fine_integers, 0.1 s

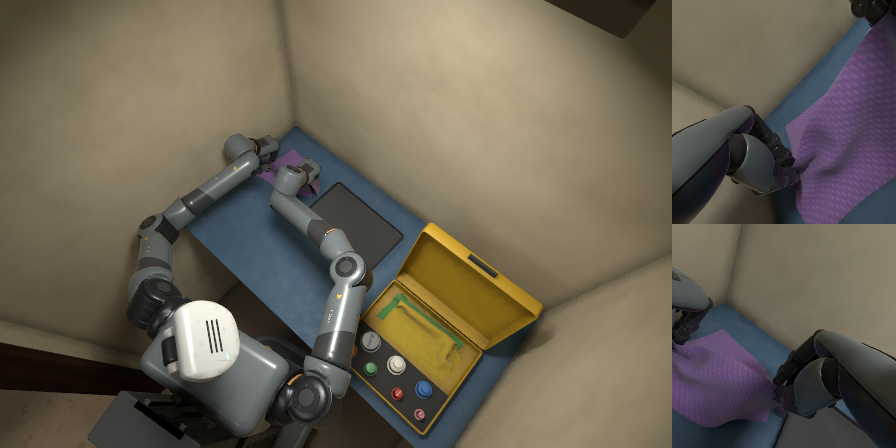R 668 182 105, 6 14 -99, 99 -10 5, 0, tips 17 41 122, 24 55 124, 6 58 123, -14 43 57. L 706 356 48, 7 13 -99, -97 24 -4, 0, tips 16 -32 125, 23 -47 124, 6 -47 125, -14 -43 56. Camera 102 -263 1261, 37 21 -91, 50 -87 0
66811,18223,10509,-22744,-20624,-2153,0,1725,4072,12208,2422,5507,12437,560,5752,12253,-1353,4255,5660,70604,35589,4816,-18495,23664,805,0,1572,-3190,12484,2346,-4688,12359,560,-4740,12473,-1359,-4303,5574

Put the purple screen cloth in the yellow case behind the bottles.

66719,17945,10483,-22722,-20598,-2110,0,2129,6935,10710,2322,3760,11625,560,4635,11740,-1333,4201,5684,70628,35600,5662,-18503,23679,806,0,1874,-5452,11749,2254,-3832,12004,560,-3901,12010,-1342,-4250,5576
